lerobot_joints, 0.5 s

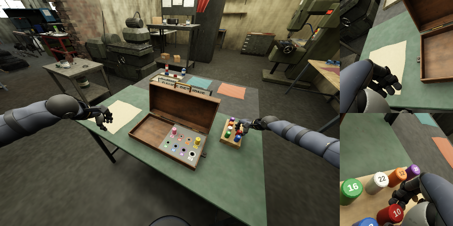R joints 66 62 -89 69 83 -31 5, 615 -465 78, 0 0 -100, 100 9 0, 26, tips 15 23 125, 24 65 125, 7 63 126, -10 40 66, -21 39 59. L joints 83 74 -81 123 61 -69 53, 501 302 274, 0 0 -100, -100 0 0, 34, tips 15 -22 124, 21 -72 125, 4 -71 125, -13 -73 122, -28 -74 109. Torso joints 822. Base. Head 0 42. Camera 134 0 681, 74 0 -67, 0 -100 0
{"right_j1.pos": 66.4, "right_j2.pos": 62.3, "right_j3.pos": -89.2, "right_j4.pos": 69.5, "right_j5.pos": 83.3, "right_j6.pos": -30.6, "right_j7.pos": 5.0, "right_grip.pos": 27, "right_thumb_x.pos": 14.8, "right_thumb_y.pos": 23.4, "right_thumb_z.pos": 124.5, "right_index_x.pos": 23.5, "right_index_y.pos": 64.7, "right_index_z.pos": 125.2, "right_middle_x.pos": 6.6, "right_middle_y.pos": 63.4, "right_middle_z.pos": 125.5, "right_ring_x.pos": -9.8, "right_ring_y.pos": 40.0, "right_ring_z.pos": 65.7, "right_little_x.pos": -21.5, "right_little_y.pos": 39.4, "right_little_z.pos": 59.1, "left_j1.pos": 82.9, "left_j2.pos": 74.3, "left_j3.pos": -80.7, "left_j4.pos": 123.4, "left_j5.pos": 60.8, "left_j6.pos": -69.3, "left_j7.pos": 53.4, "left_grip.pos": 36, "left_thumb_x.pos": 14.6, "left_thumb_y.pos": -22.4, "left_thumb_z.pos": 123.8, "left_index_x.pos": 21.0, "left_index_y.pos": -71.5, "left_index_z.pos": 125.0, "left_middle_x.pos": 3.9, "left_middle_y.pos": -71.4, "left_middle_z.pos": 125.4, "left_ring_x.pos": -12.5, "left_ring_y.pos": -72.7, "left_ring_z.pos": 121.6, "left_little_x.pos": -27.8, "left_little_y.pos": -74.4, "left_little_z.pos": 109.5, "t1.pos": 822.4, "forward.pos": 0.0, "left.pos": 0.0, "turn_left.pos": 0.0, "pan.pos": 0.1, "tilt.pos": 42.0}

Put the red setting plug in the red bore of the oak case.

{"right_j1.pos": 72.9, "right_j2.pos": 66.0, "right_j3.pos": -90.8, "right_j4.pos": 75.7, "right_j5.pos": 81.8, "right_j6.pos": -35.8, "right_j7.pos": 8.4, "right_grip.pos": 8, "right_thumb_x.pos": 15.8, "right_thumb_y.pos": 41.2, "right_thumb_z.pos": 120.6, "right_index_x.pos": 22.6, "right_index_y.pos": 54.7, "right_index_z.pos": 123.3, "right_middle_x.pos": 5.7, "right_middle_y.pos": 57.9, "right_middle_z.pos": 122.5, "right_ring_x.pos": -9.8, "right_ring_y.pos": 40.0, "right_ring_z.pos": 61.1, "right_little_x.pos": -20.7, "right_little_y.pos": 40.4, "right_little_z.pos": 54.6, "left_j1.pos": 83.0, "left_j2.pos": 74.5, "left_j3.pos": -80.7, "left_j4.pos": 123.6, "left_j5.pos": 60.9, "left_j6.pos": -69.4, "left_j7.pos": 53.3, "left_grip.pos": 36, "left_thumb_x.pos": 14.6, "left_thumb_y.pos": -22.6, "left_thumb_z.pos": 124.3, "left_index_x.pos": 20.9, "left_index_y.pos": -71.5, "left_index_z.pos": 125.0, "left_middle_x.pos": 3.9, "left_middle_y.pos": -71.1, "left_middle_z.pos": 124.9, "left_ring_x.pos": -12.6, "left_ring_y.pos": -72.9, "left_ring_z.pos": 121.6, "left_little_x.pos": -27.9, "left_little_y.pos": -74.0, "left_little_z.pos": 109.2, "t1.pos": 821.4, "forward.pos": 0.0, "left.pos": 0.0, "turn_left.pos": 0.0, "pan.pos": 0.3, "tilt.pos": 42.0}
